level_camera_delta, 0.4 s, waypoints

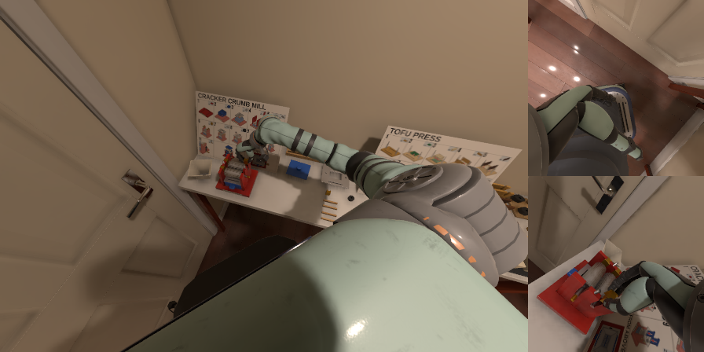R -73 560 434, 1 100 0, -96 1 28, 12, tips 12 27 104, 18 51 105, 3 52 105. L -261 944 -20, 34 51 79, 25 -86 44, 81, tips 13 10 103, 18 -89 104, 3 -90 105. Base. Head -29 57. Camera 1562, 0 84 54, 100 0 0

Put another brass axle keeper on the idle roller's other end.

R500505500499504503488t502515495i499490497m500495498 L500500500500500500500t500500500 B500500500
